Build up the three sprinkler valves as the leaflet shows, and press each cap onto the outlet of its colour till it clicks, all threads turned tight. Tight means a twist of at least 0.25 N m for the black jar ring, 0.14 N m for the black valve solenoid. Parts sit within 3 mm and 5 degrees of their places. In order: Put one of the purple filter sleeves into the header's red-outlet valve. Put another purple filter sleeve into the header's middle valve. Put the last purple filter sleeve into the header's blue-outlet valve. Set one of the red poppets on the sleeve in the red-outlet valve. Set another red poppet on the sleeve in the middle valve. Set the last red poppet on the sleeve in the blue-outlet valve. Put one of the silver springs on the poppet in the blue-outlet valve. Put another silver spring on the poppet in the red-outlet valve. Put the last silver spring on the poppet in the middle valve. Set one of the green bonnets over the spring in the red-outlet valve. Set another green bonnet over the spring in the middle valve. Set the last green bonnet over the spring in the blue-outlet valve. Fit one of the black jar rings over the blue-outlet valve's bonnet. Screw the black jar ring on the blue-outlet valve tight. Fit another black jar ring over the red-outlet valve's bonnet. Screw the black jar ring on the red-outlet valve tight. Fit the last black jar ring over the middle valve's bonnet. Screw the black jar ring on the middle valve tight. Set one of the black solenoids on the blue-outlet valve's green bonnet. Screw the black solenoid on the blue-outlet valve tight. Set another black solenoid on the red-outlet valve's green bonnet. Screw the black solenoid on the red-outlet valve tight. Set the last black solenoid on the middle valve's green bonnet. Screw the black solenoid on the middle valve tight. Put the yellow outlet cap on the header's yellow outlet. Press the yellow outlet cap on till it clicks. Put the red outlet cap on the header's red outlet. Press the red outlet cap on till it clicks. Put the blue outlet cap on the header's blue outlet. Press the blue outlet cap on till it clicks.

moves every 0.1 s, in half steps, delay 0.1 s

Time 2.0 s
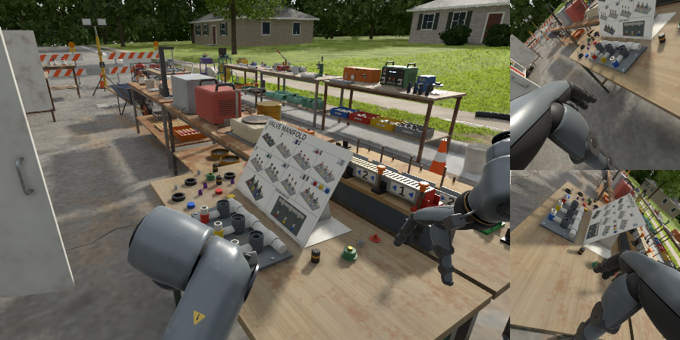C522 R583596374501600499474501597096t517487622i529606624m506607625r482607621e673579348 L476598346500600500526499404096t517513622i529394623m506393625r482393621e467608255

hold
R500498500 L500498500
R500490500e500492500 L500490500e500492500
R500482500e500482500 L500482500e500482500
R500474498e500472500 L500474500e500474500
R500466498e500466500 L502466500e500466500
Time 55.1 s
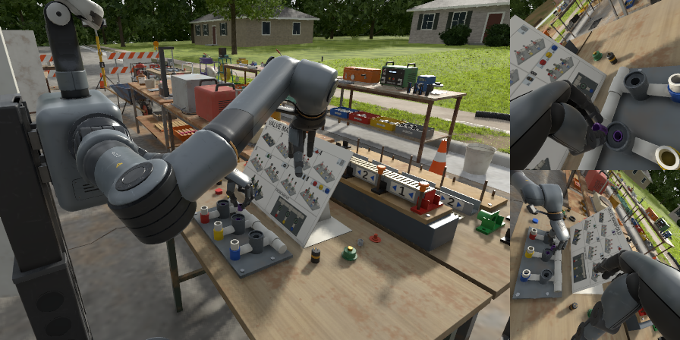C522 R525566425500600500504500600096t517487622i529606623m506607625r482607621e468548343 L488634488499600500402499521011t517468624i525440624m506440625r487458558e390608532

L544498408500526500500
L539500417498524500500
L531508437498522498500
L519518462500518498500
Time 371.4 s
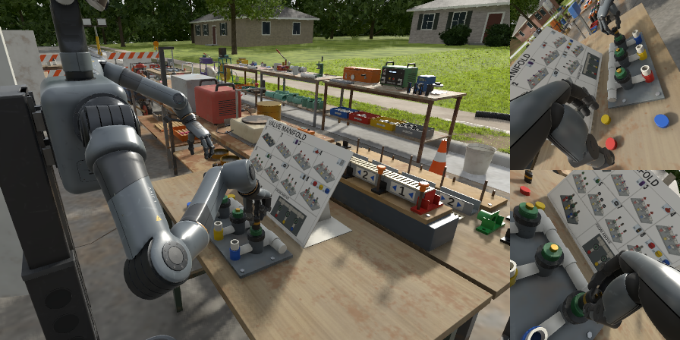C522 R499630466499600500550501586020t517529623i525565625m506566624r487540565e460589359 L440613567500600500414500550069t517496624i527411625m506410625r487460566e344523564

R500500498500502500500t503526490i499485495m500487495r500500497
R500500498500512500500t504529489i499484495m500486494r500500497
R500500500500524500500t504528489i499484494r500500497
R500500500500538500500r500500497
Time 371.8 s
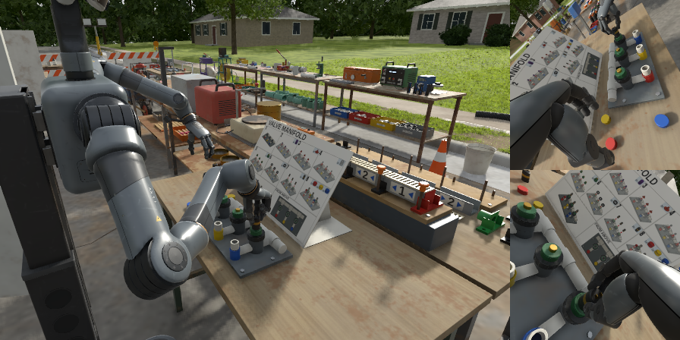C522 R499630466499600500556501583019t517530623i525564625m506566624r487540561e458592361 L440613567500600500414500550069t517496624i527411625m506410625r487460566e344523564

R500500500500548498500t503521493i499487496m500489496
R500500500498552498500t502519494i499489497m500490496r500501497e476536535
R500500500498552500500
R500500500500542500500i499488496
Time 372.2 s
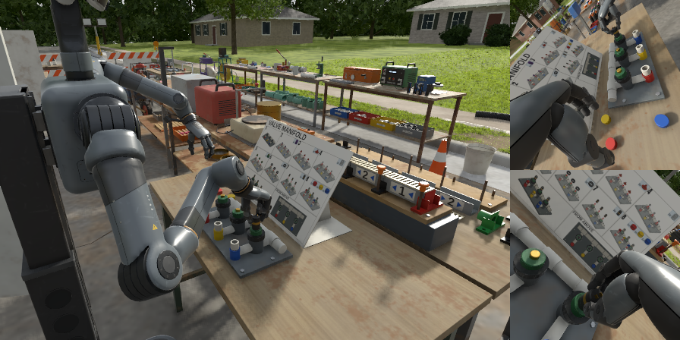C522 R499630466499600500582501558019t517530623i525564625m506566625r487541558e452600368 L440613567500600500414500550069t517496624i527411625m506410625r487460566e344523564

R500500500500530500500r500501499
R500500500500516500500t504521493i499488496
R500500498t505524491i499487495m500487494r500502499
Rt506527489i499485495m500486494
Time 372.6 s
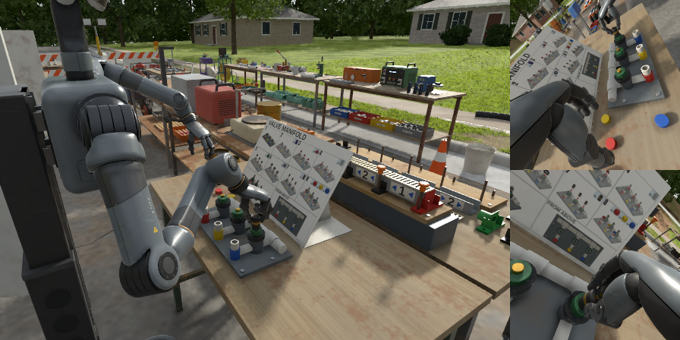C522 R500630466499600500591501541019t515529623i525564624m506566625r487542557e450603372 L440613567500600500414500550069t517496624i527411625m506410625r487460566e344523564

Rt506528489m500485494
R500500498500504500500
R500500500500526500500
R500500500500552500500
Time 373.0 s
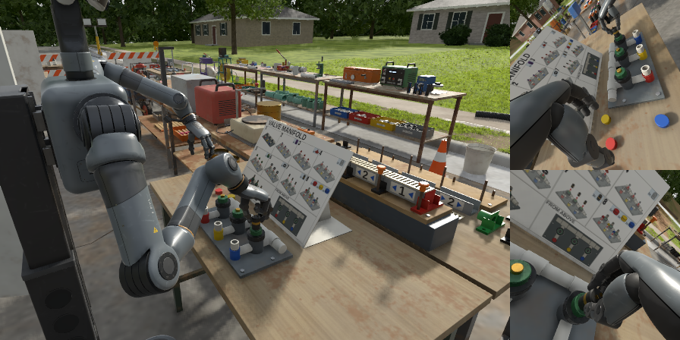C522 R500630466499600500593501538019t516530623i525564624m506566624r486543556e449604374 L440613567500600500414500550069t517496624i527411625m506410625r487460566e344523564

R502498500500562500500
R502498500498558500500e490524563
R500498498500538500500
R500498498t509528489m500485493
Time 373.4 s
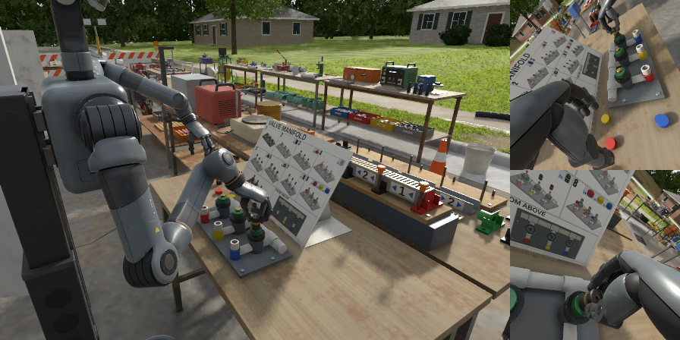C522 R500630467499600500600501497018t514530623i525563624m506566625r486543556e446609386 L440613567500600500414500550069t517496624i527411625m506410625r487460566e344523564

hold
hold
R500498498498524500500
R500498498498548500500
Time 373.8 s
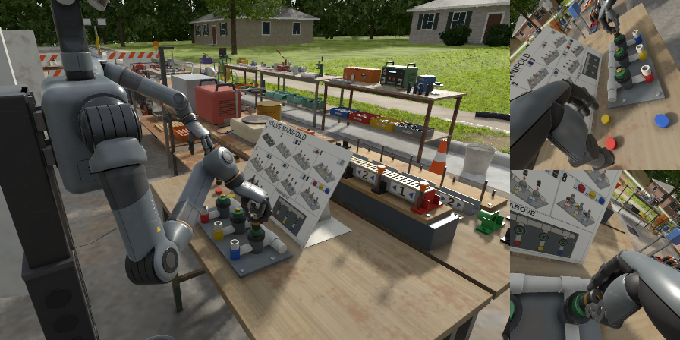C522 R500630467499600501600501493019t513530623i525563624m506567624r486543556e445610389 L440613567500600500414500550069t517496624i527411625m506410625r487460566e344523564

R500498498500556500500t511529488m500484493
R499498496500552500500
R497498494500534500500
R497498493498514500500t507526489m500481492
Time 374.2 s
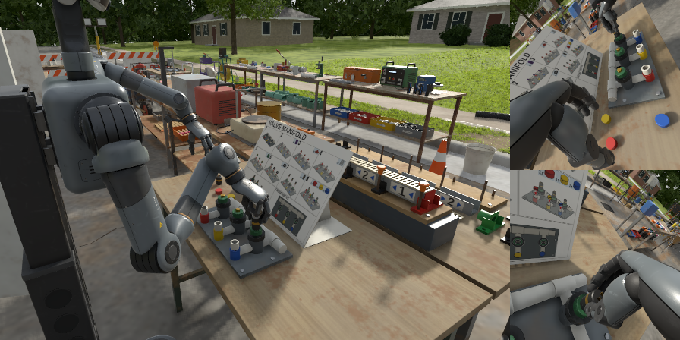C522 R501630468500600501590501457016t517532622i525560624m506568625r486543556e443612401 L440613567500600500414500550069t517496624i527411625m506410625r487460566e344523564

hold
Rt503522491i499490496
R494496491500504500500
R494496491500520500500t501522491e477504529
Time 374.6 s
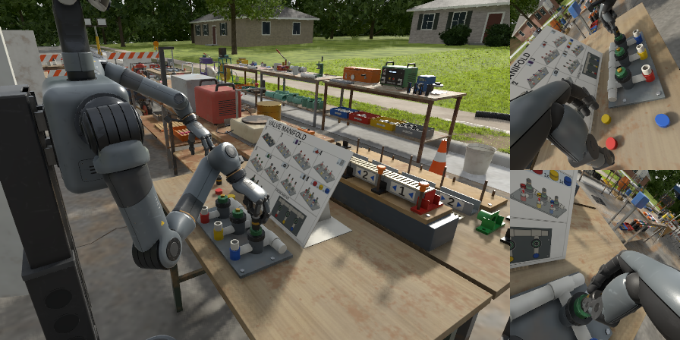C522 R501630468500600501589500454012t521534622i525559624m506568624r486543556e443612401 L440613567500600500414500550069t517496624i527411625m506410625r487460566e344523564

R494496491500538500500e444506568
R494496489498548500500e428500591
R492498489498544502500e439492585
R488498488498528502500t499524490i499489496m500481493e464492548
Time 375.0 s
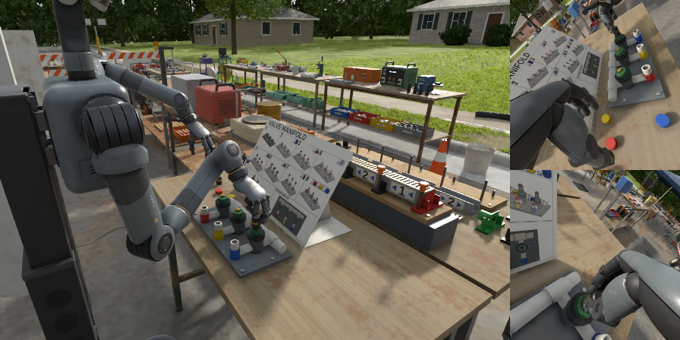C522 R502630468500600501576500435010t521536621i524557623m506568625r486543556e434612414 L440614567499600500414500550069t517496624i527411625m506410625r487460566e344523564

Re485498515
hold
hold
Rt500518493i499493497m500484495
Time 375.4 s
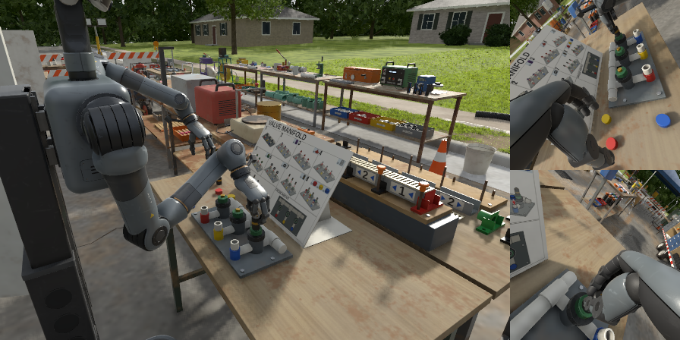C522 R502630468500600501569500427008t521537621i524555623m506569625r486543556e430611421 L440614567499600500414499550069t517496624i527411625m506410625r487460566e344523564

Rt500506498i500497499m500494499
R485498487500500502500t500499500i500501500m500500499
Rt500499500i500501500m500501500
Rt499498500i500501500m500501500
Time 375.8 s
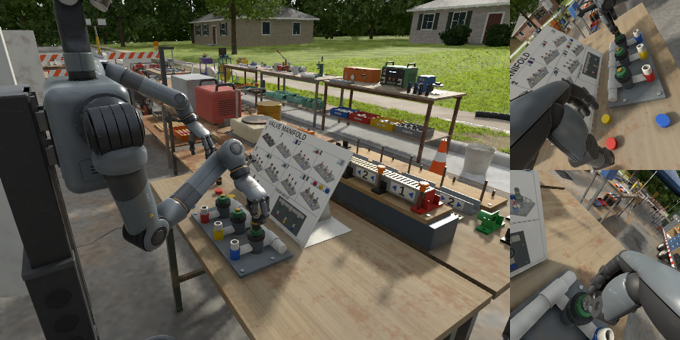C522 R502629468500600501569501428012t522536622i524557623m506571625r486543556e430611420 L440614567499600500414500550069t517496624i527411625m506410625r487460566e344523564

R490498488498498500500t499497500i500501500m500501500e504502487
R490500488498480500500t498492500i501507500m500504499r500499502e516508458
R490500488498458502500t496485501i501515500m500508498r500498505e527510428
R491500485500428502500i502518501m500507499r500497506e524508402
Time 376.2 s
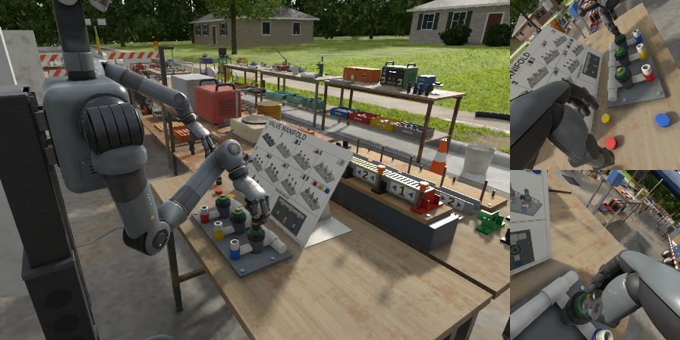C522 R501629468500600500580500440025t520528622i525565624m506575625r487542558e433613412 L440614567500600500414500550069t517496624i527411625m506410625r487460566e344523564

R496500489500404502500t497492501i501516500m500502500r500498507e515502385
R497500496500396502500i500505500m500497500r500499505e505494389
R498502500500392502500t499499501i500498500m500495500r500500504
R498502502502392502500 L501502504
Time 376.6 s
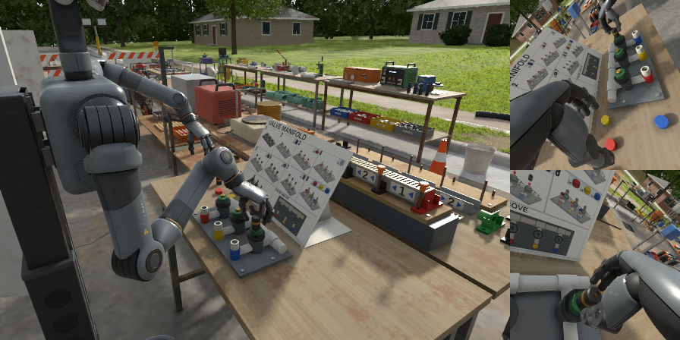C522 R500630465499600499599501511040t517520623i526577624m506576624r487540565e436611388 L440613566500600500414500550069t517496624i527411625m506410625r487460566e344523564

R498500500502396502500 L498500502
R500498498502414500500
R500496498502438500500
R500498498502468500500
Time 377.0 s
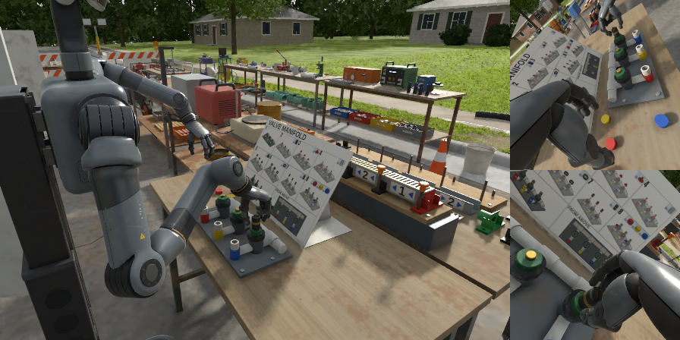C522 R499630465499600499573502568038t517520624i526574624m506574624r487540566e443605372 L439613567500600500414500550069t517496624i527411625m506410625r487460566e344523564

L502502500
R500500500
L500500500
Rt500503500i500498500m500498500
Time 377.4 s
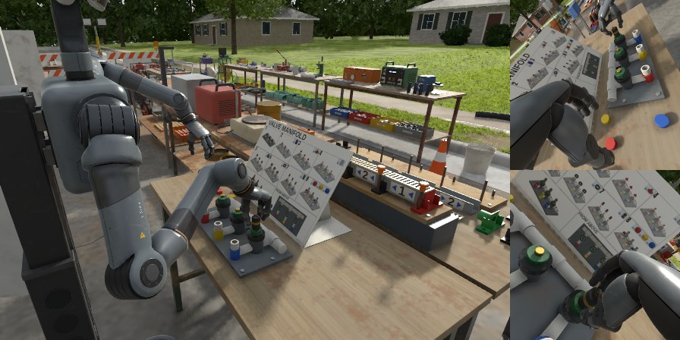C522 R499630466499600499571501571038t517520624i526574624m506574624r487540566e443604371 L440613567500600500414500550069t517496624i527411625m506410625r487460566e344523564

R500500500500498500500t500505500i500496500m500495500
R500500500
Rt500505499i500497500m500495500
R500500500t500505499i500497500m500495500
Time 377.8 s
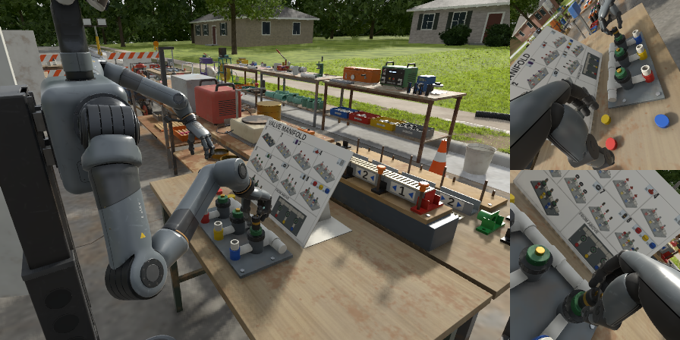C522 R499630465499600499570501571029t517525624i526570624m506569624r487540566e444604371 L440613567500600500414500550069t517496624i527411625m506410625r487460566e344523564

Rt500504500i500497500m500495500
Ri500497500m500501500
Rt500502501i500497501m500501500
R500502498500502500500t500498500i500497500
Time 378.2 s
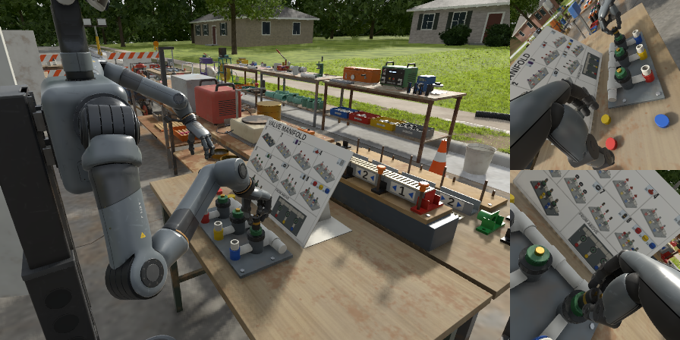C522 R499630466499600499570501571024t517528624i525568625m506569625r487540566e444604371 L440613567500600500414500550069t517496624i527411625m506410625r487460566e344523564

Rt501510497i500496499m500493498r500500499
R500502500500504500500t502520493i499491497m500488496r500500497
Rt503529489i499486496m500484494
R500500498t502521493i499490497m500489496r500500497
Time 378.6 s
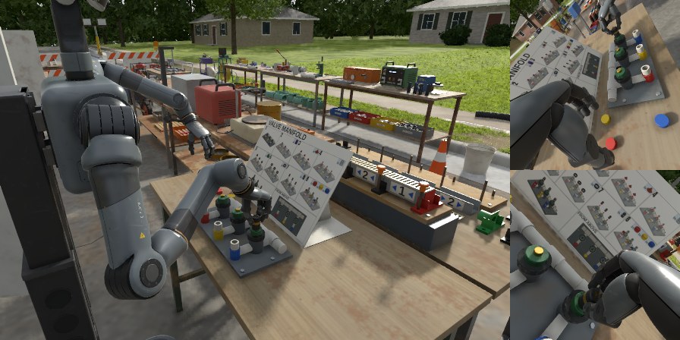C522 R499630466499600500572501570019t517530623i525566624m506566624r487540564e443604371 L440613567500600500414500550069t517496624i527411625m506410625r487460566e344523564

Rt502519493i499491497r500500497
hold
R500500498500504500500r500500497
R500500500500526500500t503519494r500500497
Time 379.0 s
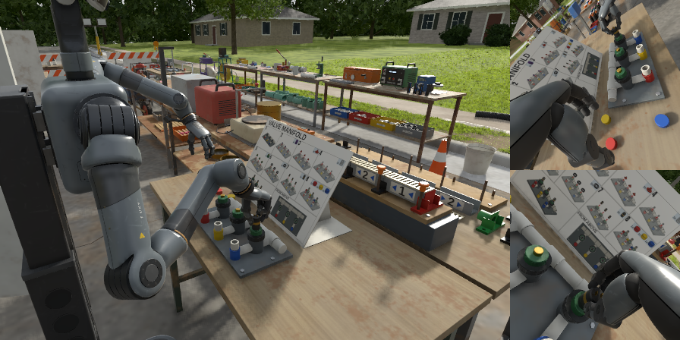C522 R499630466499600500572501569019t517530623i525566624m506566624r487540561e443604371 L440613567500600500414500550069t517496624i527411625m506410625r487460566e344523564

R500500500500550500500
R500500500500560500500t504522492i499490497m500488495r500501498
R500500500500558500500t506526491i499489497m500486494
R502500498498538500500t508528489i499488496m500483493r500501499
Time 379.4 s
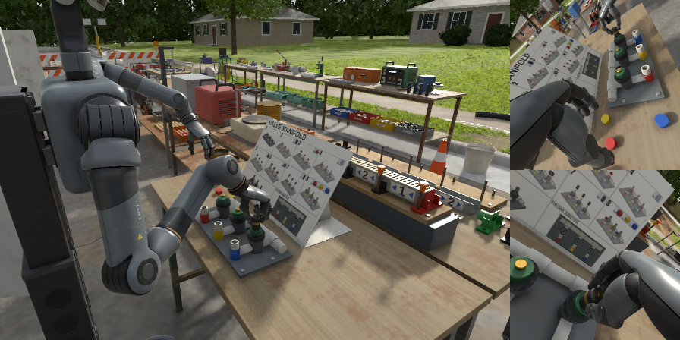C522 R499630466499600501593501536019t512531622i525564623m506568625r487541558e436609381 L439613567500600500414500550069t517496624i527411625m506410625r487460566e344523564

R501500496t511528489i499489497r500501499
Ri499490497r500501499
R501500494500502500500t513528489r500501499
Rt510522493i499493498m500486495 L500498500500498500500t500497500i500503500m500503500
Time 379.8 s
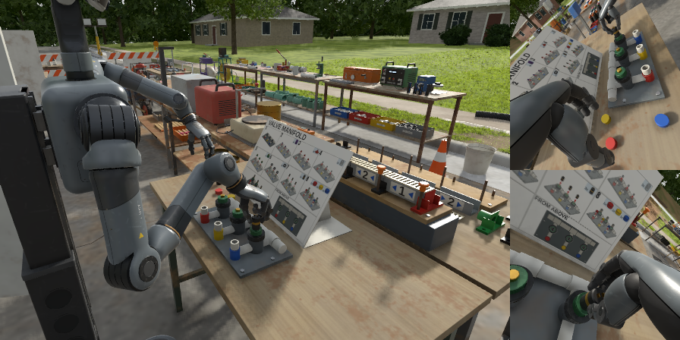C522 R499630467499600500595501531018t511531622i525564624m506568625r486542557e436610383 L440613567500600500414500550069t517496624i527411625m506410625r487460566e344523564

Rt504507498i500497499m500495498 L501496516500486500500t500492500i499509500m500508500
Rt500499500i500501500m500501500r500499501 L501498536500474500500t500488500i499512500m500512500
R501500494500500500500t500499500i500501500m500501500 L501512559500466500500t500488500i499511500m500511500
Rt500498500i500502500m500501500 L502526577500460500500t500494500i500502500m500503499
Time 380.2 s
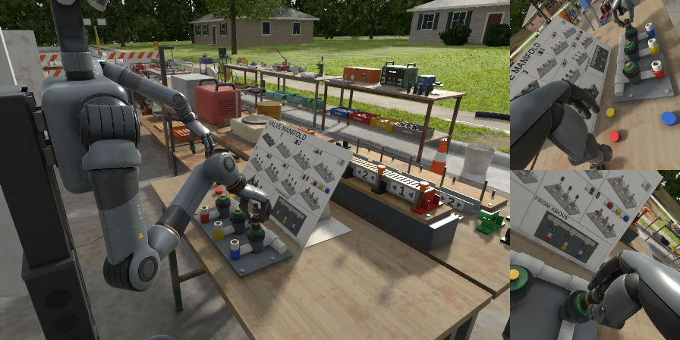C522 R499630466499600500595501531022t510529622i525566624m506570625r487542557e436610383 L440614575500600500406500535047t517486624i526422625m506421625r487460566e343523564

Rt500498500i500501500m500502500 L503536591500456500500t500501500i500501500m500502500
Rt501492500i500505500m500505500r500500501 L503542603502452500500t500498500i500502500m500502500
R500500500500498500500t503492501i501507500r500499505 L502544607502448500500t500492499i500506499m500506499r500500499
R500500500500494500500t505493501i501508500m500502500r500499505 L503546609502446500500t500499500i500502500m500502500r500500501
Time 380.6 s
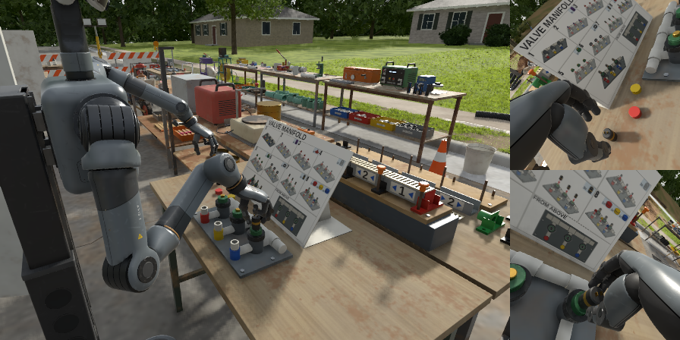C522 R500630466499600500595501531033t512523623i526571624m506574625r487541559e436610383 L440623597499600500400499499041t517482624i526425624m506425625r487460566e347529566

R500498500500478500500i500504501r500499506 L505544609502446500500t500495500i500503500m500503500r500501500e533530514
R500496500500458500500t503498501i500500501r500500505 L503544609502446500500t500502500i500498500m500499500r500500501e537532513
R502494500500442500500i500498500 L503540603502448500500t500501500i500499500m500499500e539540513
R502490500500434502500t501500500r500500502 L502538595502450500500e538544509
